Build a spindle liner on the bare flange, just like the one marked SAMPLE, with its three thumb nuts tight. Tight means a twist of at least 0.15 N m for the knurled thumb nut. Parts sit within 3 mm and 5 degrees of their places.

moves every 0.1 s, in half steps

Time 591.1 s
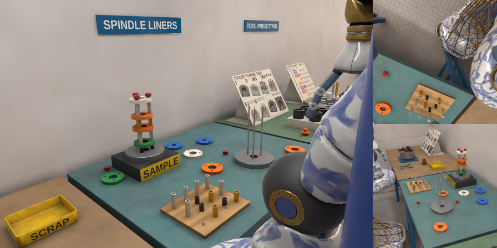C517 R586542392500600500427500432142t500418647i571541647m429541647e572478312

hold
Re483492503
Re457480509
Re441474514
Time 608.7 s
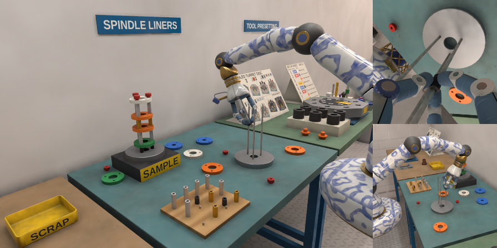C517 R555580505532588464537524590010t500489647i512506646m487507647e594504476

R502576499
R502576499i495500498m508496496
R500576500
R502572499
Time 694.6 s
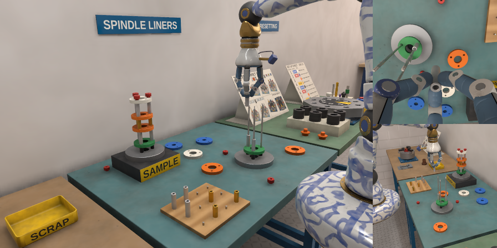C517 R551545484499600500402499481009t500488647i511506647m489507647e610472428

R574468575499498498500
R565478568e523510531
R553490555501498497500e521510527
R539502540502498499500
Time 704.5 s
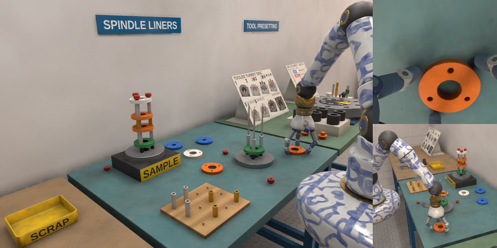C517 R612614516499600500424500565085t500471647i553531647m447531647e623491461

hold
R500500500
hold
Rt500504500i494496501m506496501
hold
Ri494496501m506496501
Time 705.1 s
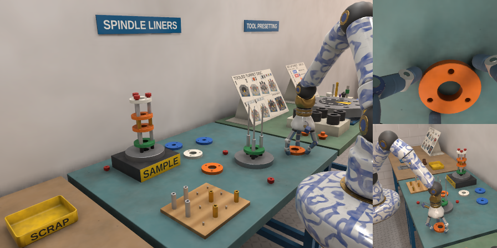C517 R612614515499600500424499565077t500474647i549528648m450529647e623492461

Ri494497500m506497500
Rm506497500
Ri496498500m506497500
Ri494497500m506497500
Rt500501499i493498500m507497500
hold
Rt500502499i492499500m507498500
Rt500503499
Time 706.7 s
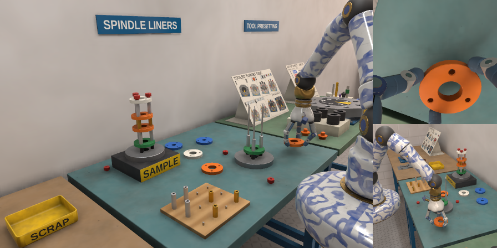C517 R610603515500600501432499574071t500476646i545527648m454527648e621487456

R473434493497538499500
R470440492498540501500
R472446491500540500500
R472448491500540500500
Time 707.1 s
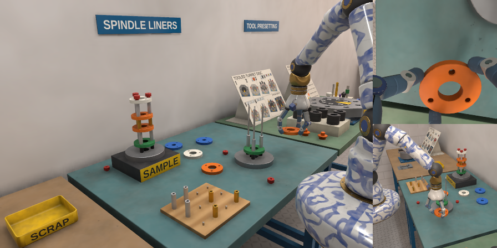C517 R603590513500600501456500590071t500476646i545527648m454527648e617481448

R472452491498540501500
R472452491498540501500
R472454491500540500500
R472454491500540500500
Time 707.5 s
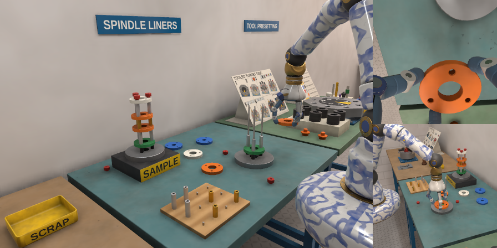C517 R598580511500600500484499599071t500476646i545527648m454527648e613478442

R470454492500540500500
R469456490498540501500
R469456490498540501500
R469458490500540500500
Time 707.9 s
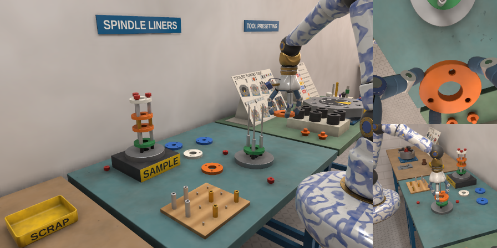C517 R591571509499600500514500599071t500476646i545527648m454527648e610476438

R467458491500540500500
R466458490500540500500
R466460490498540501500
R463462489498538501500
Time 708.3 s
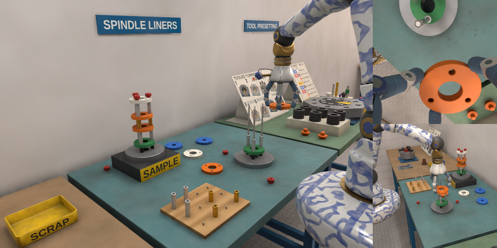C517 R584563507499600500542500591071t500476646i545527648m454527648e608474434

R463462489499538498500
R463462489499540498500
R463464489500540500500
R462466490500540500500
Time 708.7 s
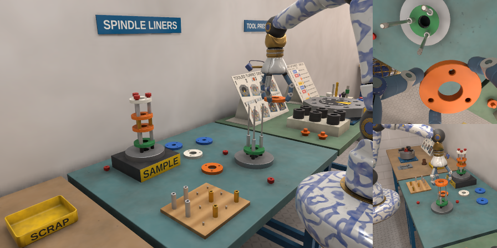C517 R576555504500600500566500575071t500476646i545527648m454527648e606474431

R459466489500540500500
R458468487500540500500
R457470486500540500500
R454472485498540501500
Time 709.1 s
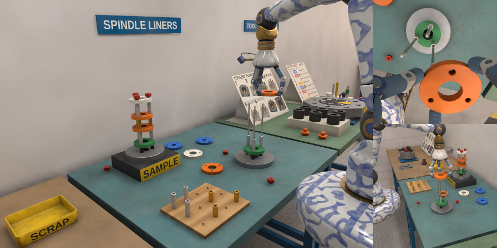C517 R567548502500600500585500552071t500476646i545527648m454527648e603473430

R452476486498540501500
R455480487500538500500
R461484488500534500500
R469492490500528500500
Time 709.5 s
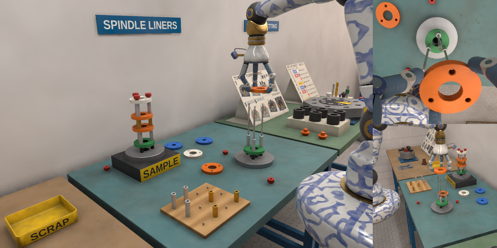C517 R558544499500600500596500528071t500476646i545527648m454527648e601474430

R475502494500522500500
R486514496500512500500
R494520497
R500514500
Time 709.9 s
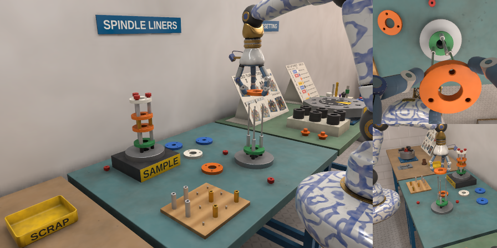C517 R555547498500600500598500521071t500476646i545527648m454527648e599474430

hold
R500500500
hold
R500502500
R498512501502500499500
R497524502503500498500e502502508
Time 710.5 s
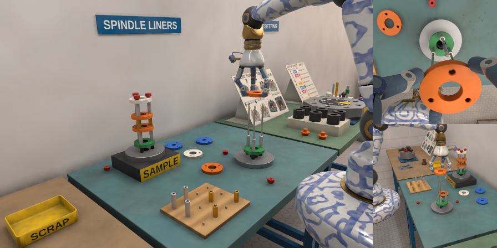C517 R555549498500600500598500521071t500476646i545527648m454527648e599474431

R497530502502500496500
R498528501
R497524499502500499500
R498522501
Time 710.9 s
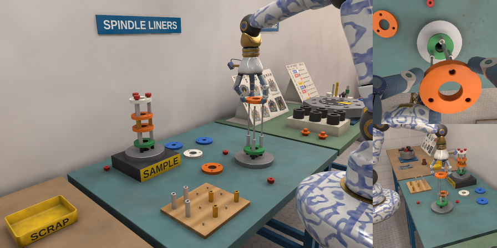C517 R555555499502600502598498521071t500476646i545527648m454527648e599475432

R500518500
R500514500
R502512499
R502514499
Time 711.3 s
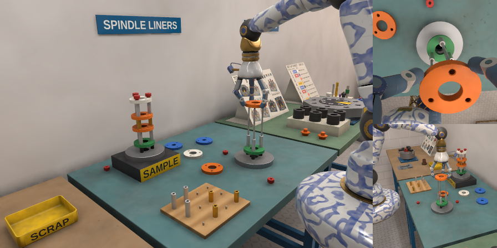C517 R555558499502600502598498521071t500476646i545527648m454527648e598475433

R500522500
R500530500
R500530500501500497500
R500526500500500493500
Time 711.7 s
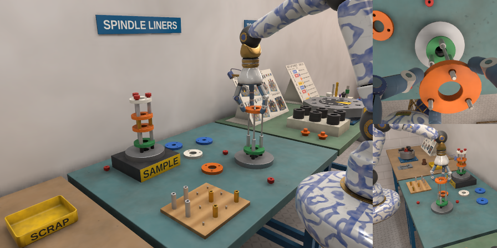C517 R555564499502600502598497521071t500476646i545527648m454527648e597476434

R497524499504500484500
R496524500505500474500
R495526499506500466500
R497528499505500465500
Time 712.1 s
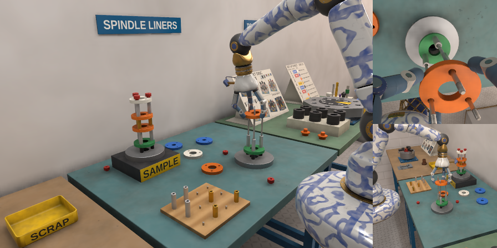C517 R555569499519598505596481521070t500476646i545527648m455527648e591479437

R497526499505500469500
R497526499506500475500
R500538500503500485500t500499501
R500548500t500498501
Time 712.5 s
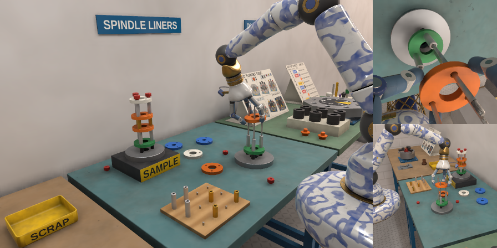C517 R554575499536593508591463520071t500476646i546527648m455527648e583484440

R500554500t500498502i493498500
R502552499t500499501
R500548500t500501500
R500540500i493499500
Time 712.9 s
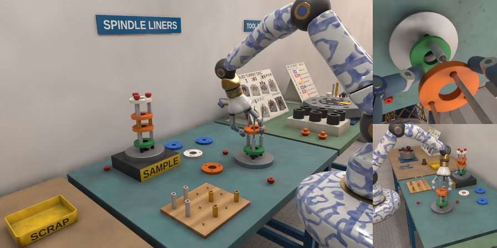C517 R555586499537593507591463520072t500474648i546527648m455526648e580487443

R500528500
R500518500
R500508500
R500502500
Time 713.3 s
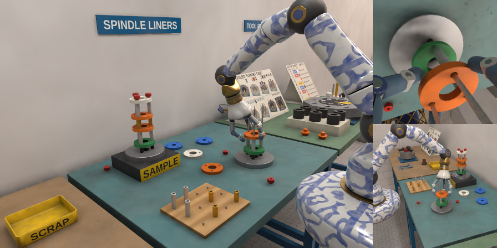C517 R555591499536593507591463520071t500475647i546527648m455526648e579488444

hold
hold
Rt500497499i506504500m494504500
hold
Rt500496499i506504499
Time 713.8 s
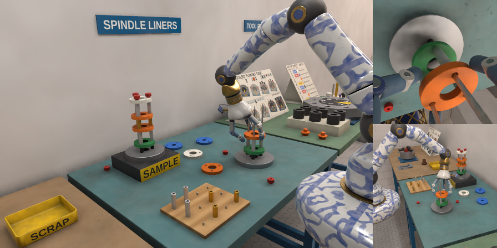C517 R555591499536593507591463520078t500473647i549529648m451528648e579488444

Rt500495500i506503499m494503499
Rt500494500i503501499m497501499
hold
hold
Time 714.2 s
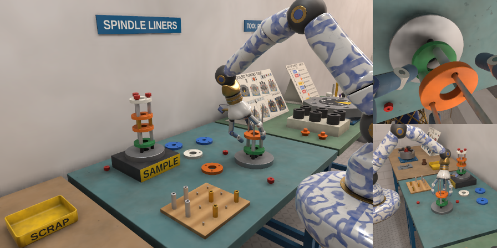C517 R555591499536593507591463520088t500467647i553531647m447531647e579488444

hold
hold
R486490496t500505500i497498499m504498499
R471478494t500511500i492495499m509495499
R463472492t500512500i491494500m510494500
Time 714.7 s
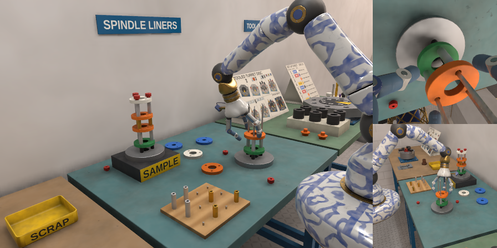C517 R551588498536593507591463520077t500473647i549528646m452528646e578488444

R464472491t500505500i489494500m511494500
R473474490t500504500i489494500m511494500
R483478487501498502500i490494500m510494500
R490488467498496504500i490494500m510494500
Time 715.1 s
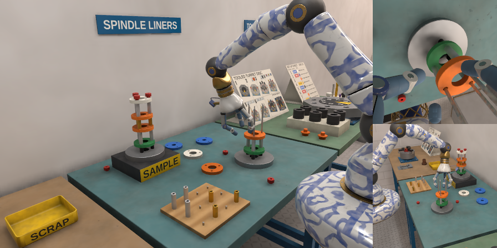C517 R546583495535593508591464520055t500479647i537521647m464521646e577488442

R488500444495492507500i490494500m510494500
R485510427494490510500i489494500m510494500e523474475
R485514419493488511500i489494500m510494500
R485514414491488512500i489494500m510494500
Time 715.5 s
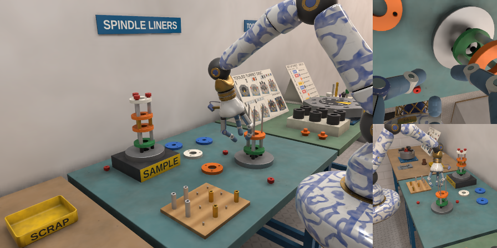C517 R543585480528596506591471529036t500479647i525515647m476514647e581483436

R482514413492488514500t500502499i498499499m502499499
R483514415494488513500t500506498i494497497m506497497
R483516415494488513500t500499500i497498500m503498500
R484516412494488513500t500502499i494497499m505497499
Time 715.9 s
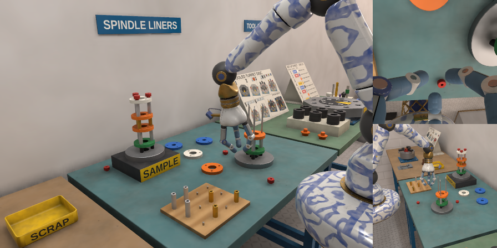C517 R539589461519598505590481538026t500481646i519511646m481511645e584478429

R485516414494488513500t500505498i490494497m509495497
R483516415494488513500t500498501i500500501m500500501
R483518415494488513500t500500501i499499500m501500500
R483520415494488513500t500495502i504502503m496502503
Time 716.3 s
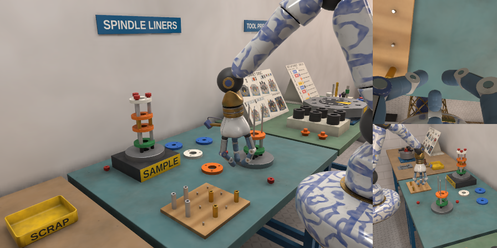C517 R535592443509600502588491547021t500482646i516509645m484509645e586476423

R484520417495488512500t500497501
R484522421495488512500i502501501
R486524429495488512500
R491526449498492508500
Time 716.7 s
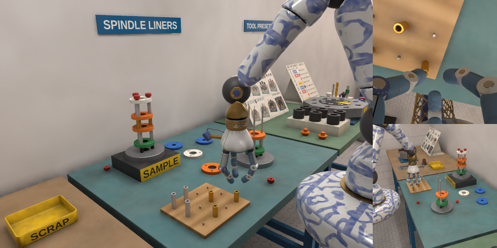C517 R532597428501600500584499554025t500479647i518510647m482510647e586475419

R495526468499496505500
R496528486
R500528496
R500528500
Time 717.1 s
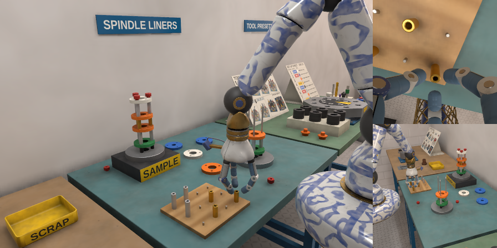C517 R531603425500600500583500555026t500479647i518510647m482510647e582476420

R500524500
R501516502
hold
hold
hold
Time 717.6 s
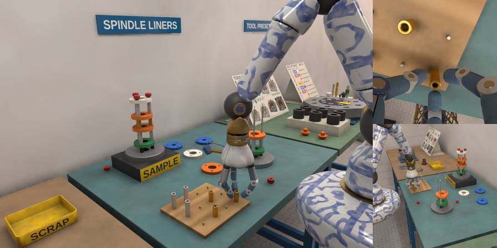C517 R531606425500600500583500555026t500479647i518510647m482510647e579478421

hold
R498500501t500503500i498499500m503499500
Rt500505500i496497500m505498500
Rt500505500m505497500
R500500500t500505500i496497500m505497500
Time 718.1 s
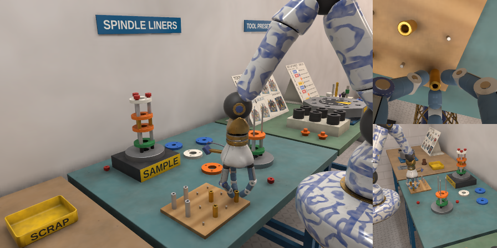C517 R531606425500600500583500555017t500484647i515508647m486508647e579478421

Rt500505500i495498500m505497500
Rt500505500i495498500m505497500
Rt500505500i495498500m505497500
Rt500502499i497498498m504498498
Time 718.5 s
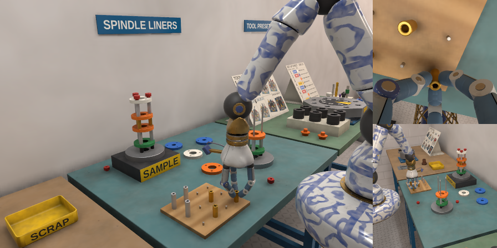C517 R531606425500600500583500555010t500487648i512507648m489507648e579478421

Rt500504497i494496496m507496495
R500492500
R500482500i494497497
R502474503500498500500
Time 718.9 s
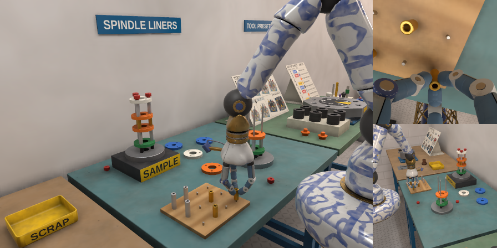C517 R531604425500600500583500555010t500487646i512506647m489506647e581477420

R503472510500496500500
R507462528500488500500
R514452548500480500500
R520442567500472500500
